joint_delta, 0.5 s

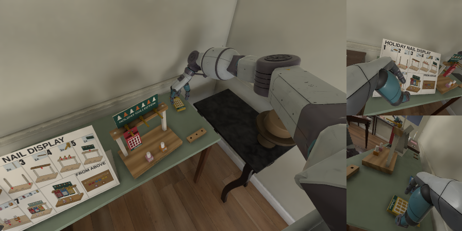R joints 85 39 -93 49 129 -72 -94, 768 -333 841, -9 2 -100, -2 100 2, 49, tips 21 10 154, 22 105 155, 9 54 93. L joints -44 44 42 124 108 -43 0, 343 427 963, 10 -76 -65, -99 -13 0, 15, tips 22 -33 153, 23 -84 155, 9 -54 93. Torso joints 537. Base. Camera 140 -30 1511, 60 -25 -76, -38 -92 0

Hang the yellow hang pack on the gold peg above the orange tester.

R485480506465495501488499t500501500m500500499 L500500500500500500500499t499500500i500501499m499500500 B500500500
